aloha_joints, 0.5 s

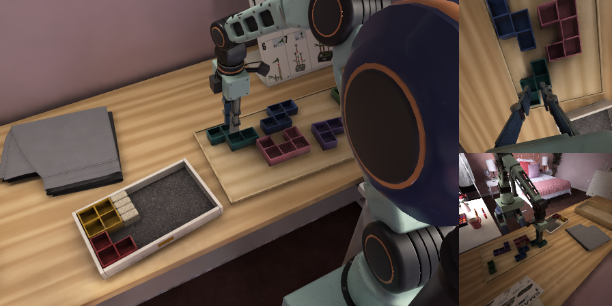R joints 10 44 17 85 -15 52 -76, 600 9 80, 1 0 -100, -100 5 -1, 24. Torso joints 295. Camera -118 366 876, 59 -29 -76, -45 -89 -2
[0.176, 0.773, 0.292, 1.484, -0.262, 0.913, -1.325, 0.17, 0.295]

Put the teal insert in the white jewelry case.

[0.170, 0.821, 0.280, 1.495, -0.276, 0.855, -1.315, 0.17, 0.295]
